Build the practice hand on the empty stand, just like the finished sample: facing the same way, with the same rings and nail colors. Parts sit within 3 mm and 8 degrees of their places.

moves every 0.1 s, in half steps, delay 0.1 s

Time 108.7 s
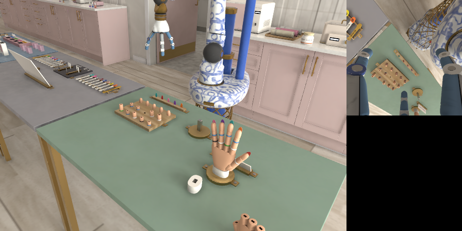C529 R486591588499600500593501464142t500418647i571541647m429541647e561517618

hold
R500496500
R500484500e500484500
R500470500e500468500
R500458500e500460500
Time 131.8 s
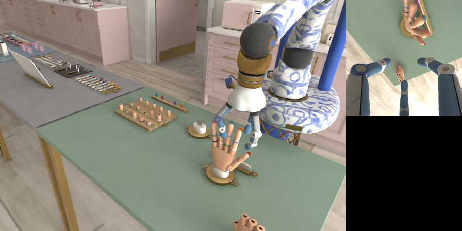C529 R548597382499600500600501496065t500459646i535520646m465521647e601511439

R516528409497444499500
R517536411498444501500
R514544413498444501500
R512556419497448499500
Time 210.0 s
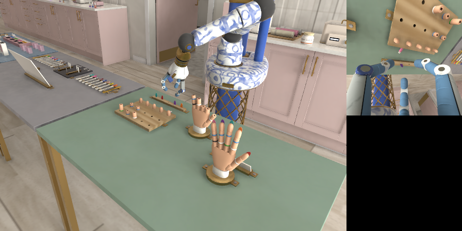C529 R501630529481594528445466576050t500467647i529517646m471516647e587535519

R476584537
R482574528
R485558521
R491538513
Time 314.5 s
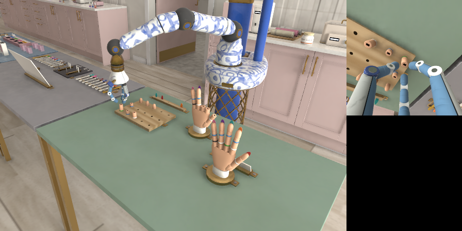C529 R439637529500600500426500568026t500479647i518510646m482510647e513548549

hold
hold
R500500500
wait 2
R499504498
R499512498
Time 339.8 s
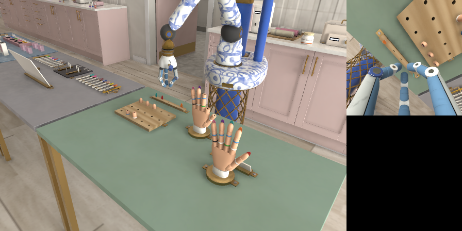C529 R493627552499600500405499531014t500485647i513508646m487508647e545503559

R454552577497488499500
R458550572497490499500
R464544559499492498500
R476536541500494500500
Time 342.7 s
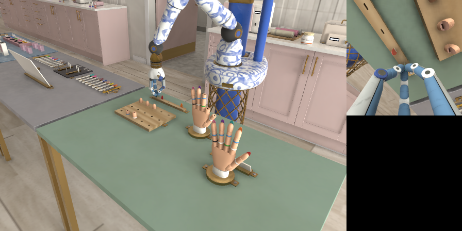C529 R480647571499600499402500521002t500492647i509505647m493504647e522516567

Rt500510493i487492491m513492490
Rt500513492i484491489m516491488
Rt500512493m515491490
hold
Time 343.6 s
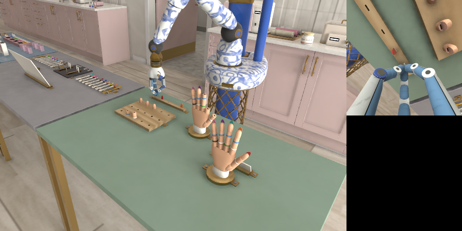C529 R480645570500600499402500521000t500494646i508505646m494504646e524514566

R500474462
R501476445
R502478428
R500478417
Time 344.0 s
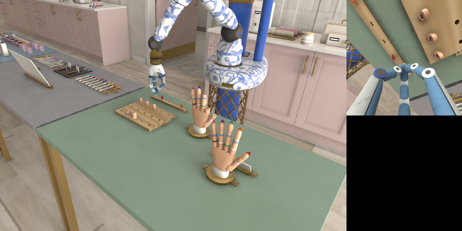C529 R480639561500600499402500521000t500494646i508505646m494504646e529512560

R499482413500498500500
R500488417
R501494431
R500502448
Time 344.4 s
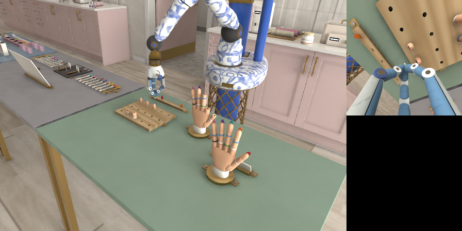C529 R481636543500600499402500520000t500494646i508505646m494504646e534514552

R500508469498500501500
R500510486
R501506494
hold
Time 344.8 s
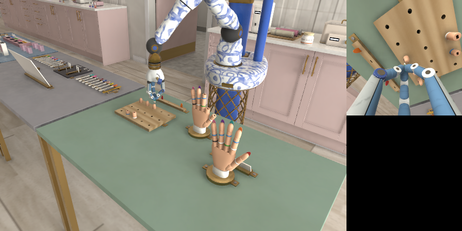C529 R481637537499600499402500520000t500494646i508505646m494504646e534516549

hold
hold
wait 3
R499502503500502500500
R500506504497506499500
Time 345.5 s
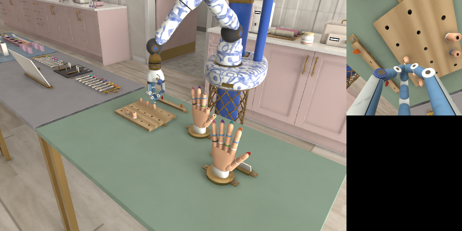C529 R481638537499600499402500521000t500494646i508505646m494504646e534516549

R502510503497510499500
R501510502e498506494
R500510500e498506494
R499508498e496506498
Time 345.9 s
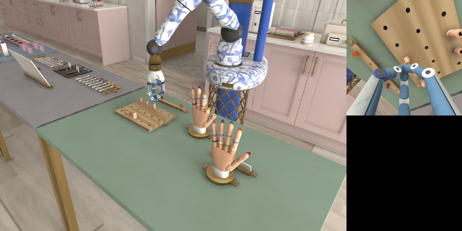C529 R481640537500600497403500525000t500494646i508505646m494504646e533517549

R499508498e496504498
R500506500e496504498
R500506500e497504499
R500504500e497504499
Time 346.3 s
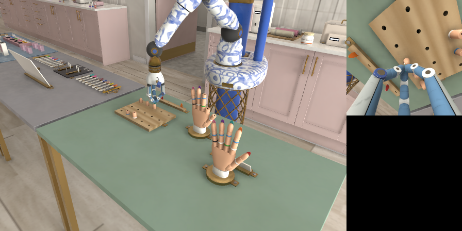C529 R481642537500600497403500525000t500494646i508505646m494504646e532518549

R500504500e497502499
R500504500e497502499
Re500502500
R500502500
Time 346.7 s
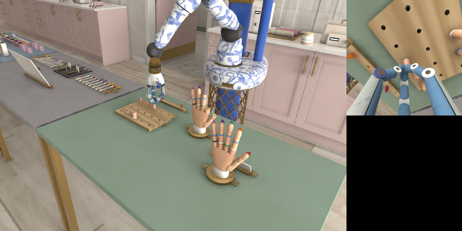C529 R481642537500600497403500525000t500494646i508505646m494504646e532519549

hold
hold
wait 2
Rt500506497i492495496m508496496
Rt500501500i499500500m501500500
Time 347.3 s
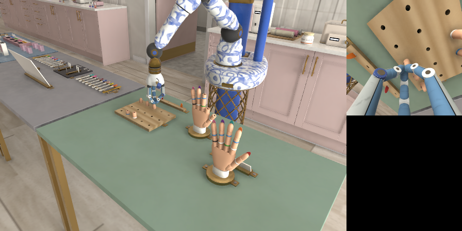C529 R481643537500600497403500525000t500493646i508505646m493504646e532519549

Rt500499500i501500500m499500500
Rt500498499i501501499m499501499
Rt500498499i501501499m498501499
Rt500498500i502501500
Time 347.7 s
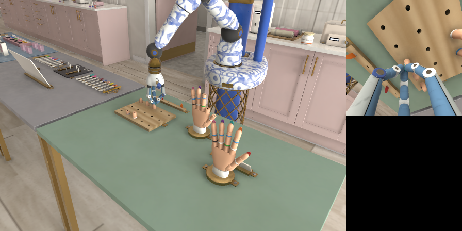C529 R481643537500600497403500525004t500491646i510506646m492505646e532519549

hold
Rt500498500i501500500m498501500
R500500500500502500500t500493500i505503500m494503500
R500500500500506500500t500490501i507504501m492505501
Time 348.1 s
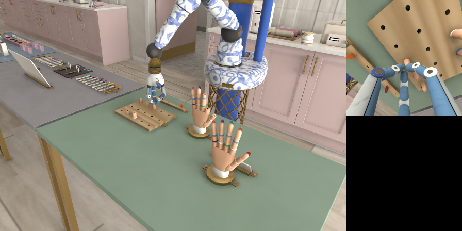C529 R481643537500600497404500526012t500486646i513507646m488507646e532519548

R500498500500510500500i506504501m493504501
R497498499500516500500m495503501
R496498498500522500500t500498500
R497498495502530499500
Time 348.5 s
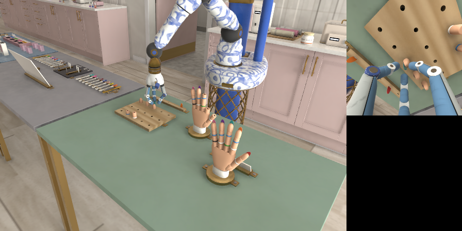C529 R480642536500600497407501537025t500480647i518510647m482510647e533519547

R497498495502534499500
R495500496502534499500
R496498498500530500500
R496498498501524502500
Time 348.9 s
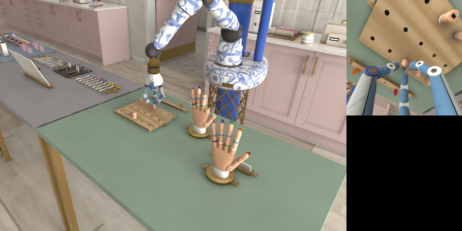C529 R480642536500600498419501559026t500479647i518511647m482511647e534521544

R499498498503518501500
R499500498502514499500
hold
hold
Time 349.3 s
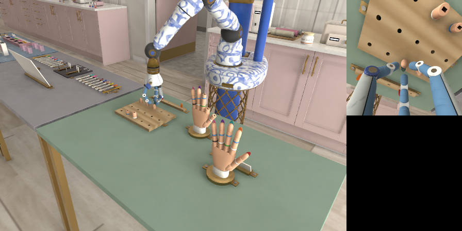C529 R479642535500600499426501567026t500479647i518511647m482511647e535522543

hold
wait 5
R500504500
R500512500500498500500
R500524500
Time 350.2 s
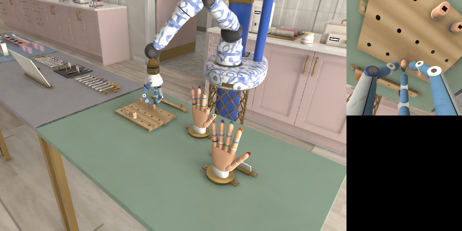C529 R479644535500600499425501566026t500479647i518511647m482511647e534523543

R500530500498496501500
R500526500
R500516500
R500508500
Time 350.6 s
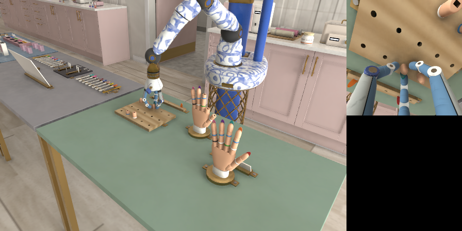C529 R479649535500600499424501565026t500479647i518511647m482511647e532525542

hold
hold
Rt500503500i497498500m503498500
Rt500505500i495497500m505497500
Rt500505500
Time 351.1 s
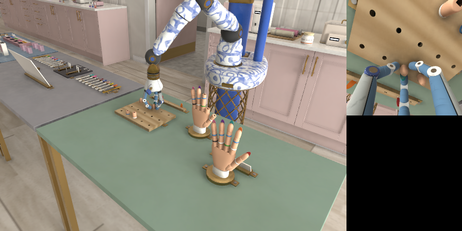C529 R479649535500600498424501565019t500483647i515509647m485509647e532526542

Rt500505500i495497500m505497500
Rt500505500i495497500m505497500
Rt500503498i495497497m505497497
Rt500509495i488493492m512493492
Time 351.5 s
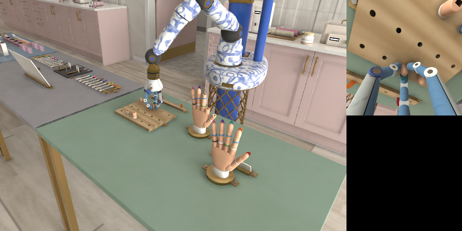C529 R479649535500600499424501565014t500485647i513507647m487507647e532526542

Rt500515492i481489487m519489487
Rt500516491i480489486m520489487
Ri480489487m518490488
Rm518490489
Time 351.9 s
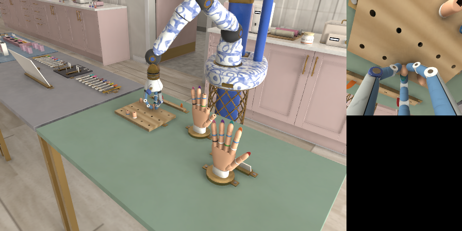C529 R479649535500600498424501565012t500486646i512507646m488507646e532526542

hold
hold
R500490500
R502480499
R507472496
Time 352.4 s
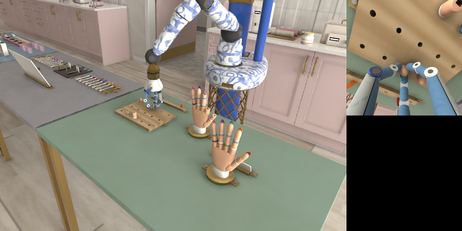C529 R479647535500600498424501565012t500486646i512507646m488507646e533524543

R511464488
R524454478
R535444466
R548436456503502501500
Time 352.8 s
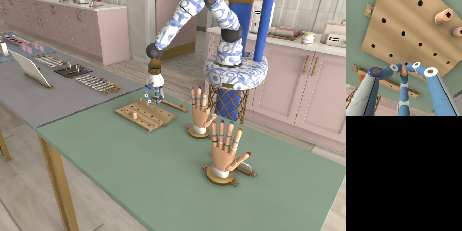C529 R484637531499600498424501565012t500486646i512507646m488507646e540518543

R553430450
R556430446
R556430446500502500500
R556432446
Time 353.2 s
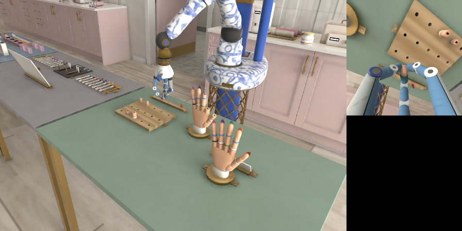C529 R497622519499600499425499566011t500486646i512507646m488507646e556509543

R557432445
R557432445
R557432445
R557432445
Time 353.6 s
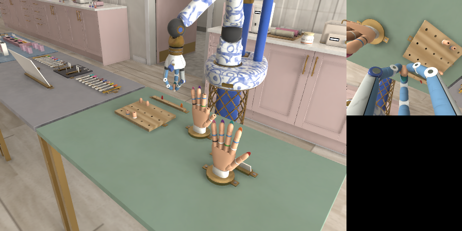C529 R508609509498600499425499566011t500486646i512507646m488506646e568503546

R559432444501502502500
R561436443
R561440443
R559452444e533502496
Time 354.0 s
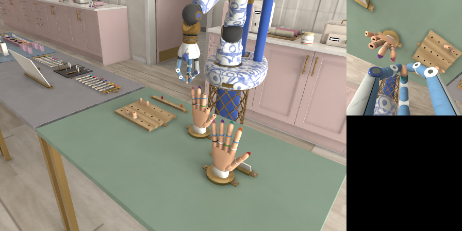C529 R522593496497600500426498567011t500486646i512507646m488506646e577500549

R557466447
R548490456
R535512466500502500500
R522532479
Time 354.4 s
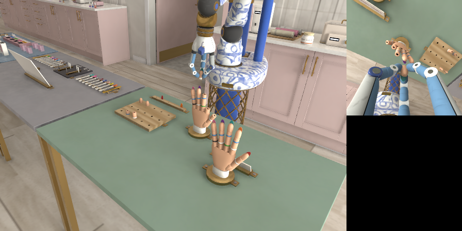C529 R532589487497600500426498567011t500486646i512507646m488506646e582502546

R513544487
R504538495
R500526500
R498512501t500514493i481487487m519491489
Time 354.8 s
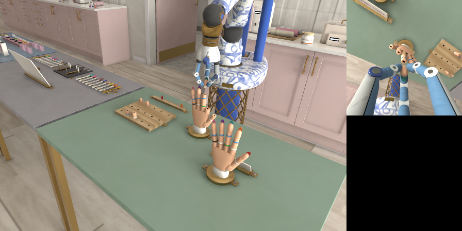C529 R535598484497600500426498568011t500486646i512507646m488507646e582505543

hold
R500500500
hold
hold
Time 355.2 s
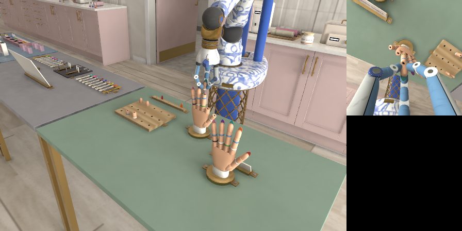C529 R535598484497600500426498568011t500486646i512506646m488507646e582505543

hold
hold
R500500500500508500500i480489487
R501504502503520501500
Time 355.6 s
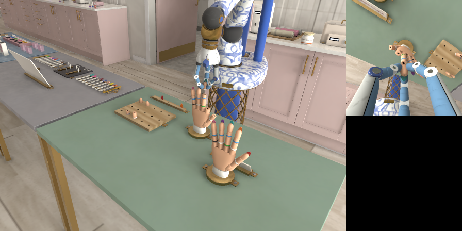C529 R535598484497600500427498568011t500486646i512506646m488507646e582505542

R503506501504528502500
R503506501502532503500
R503508501501526502500
R499510503
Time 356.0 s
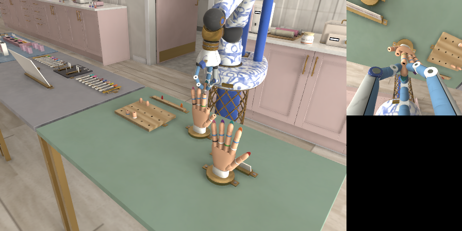C529 R535600484497600503444496583011t500486646i512507646m488507646e585507540

R498510501
R500508500
R500506500
R500506500
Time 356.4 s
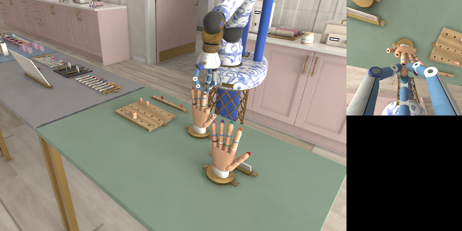C529 R535602484497600503445496583011t500486646i512506646m488507646e585508540

R500506500
R500504500
R498504501
R498506501i479490487m518490489
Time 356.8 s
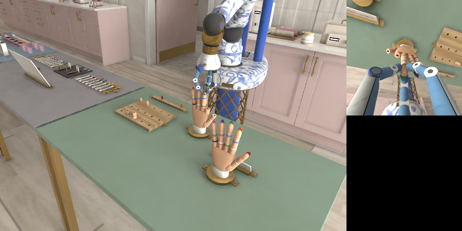C529 R535603484497600503445496583011t500486646i512506646m488507646e584508539

R498506501500502500500
R500506500
R499506498
R500506500
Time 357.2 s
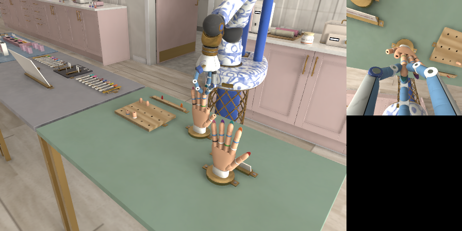C529 R535604484497600503446496584011t500486646i512507646m488507646e584509538

R500506500
hold
hold
hold
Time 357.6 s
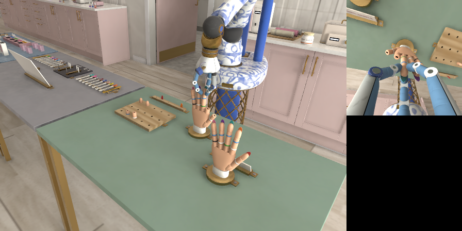C529 R535605484497600503446496584011t500486646i512507646m488507646e584509538

Rt500507496i489494494m510495495
Rt500501500i499500500m501500500
Rt500499500i501500500m499500500
Rt500498500i501501500m499501500
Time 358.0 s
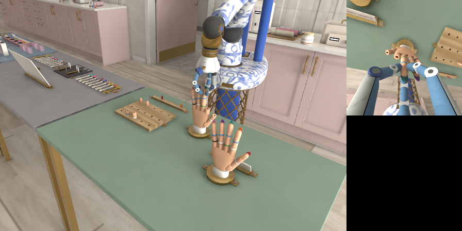C529 R535605484497600503446496584015t500485646i514508647m486508647e584509538

Ri501501499m499501499
Rt500497500i502501500m498501500
Rt500497500i503502500m497502500
Rt500498500m498501500
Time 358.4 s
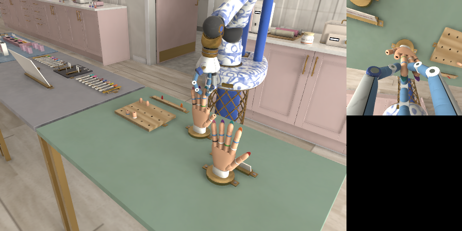C529 R535605484497600503446496584020t500482646i515509647m485509646e584509538

Rt500499500i502501500m498501500
Rt500499500
R500494500
R500484500t500499500
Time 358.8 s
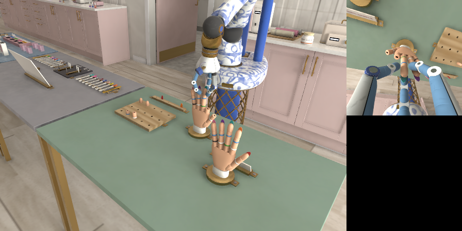C529 R535604484497600503446496584023t500481646i517510647m483510646e584509538

R500472500
R502460499
R494460502
R480472506500498500500
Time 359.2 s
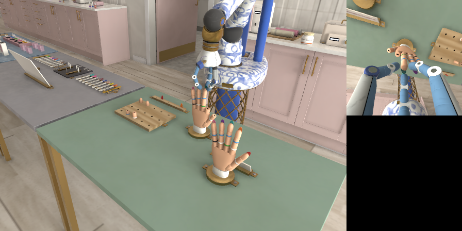C529 R534597485496600503445496584024t500480646i517510647m483510646e584506541

R461492513499496498500t500499500i501501500m499501500
R440510521499494498500
R423526528500492500500
R413538531500492500500
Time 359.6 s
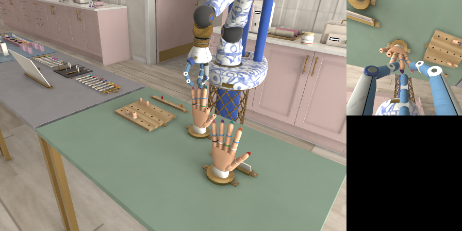C529 R520600489497600502441496581026t500479646i518511647m482511646e577507540

R410544534499492498500
R410548534499492498500
R410550534499492498500
R412552532499492498500
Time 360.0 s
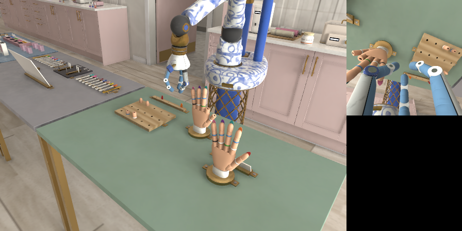C529 R500611496499600502436498577026t500479646i518511647m482511646e563513536

R411552535497492499500e437538486
R411552535498492501500
R413552534498490501500
R412552532497490499500
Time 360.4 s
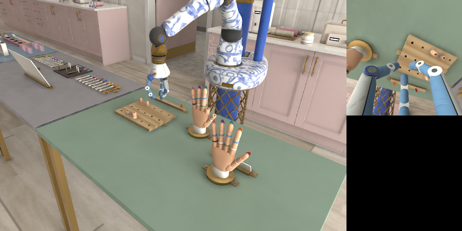C529 R483621503499600501432499573026t500479646i518511647m482511646e548523533

R412552532497492499500
R416554532497492499500
R426552528498494501500
R438546523498494501500
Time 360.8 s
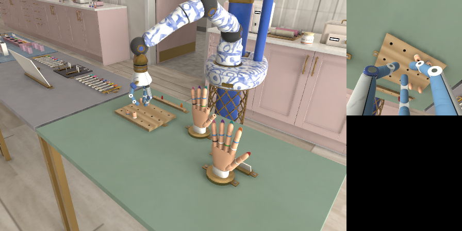C529 R463634510500600500427500569026t500479646i518511647m482511646e532535536

R458536515
R478526509
R490516504
R496506500500498500500
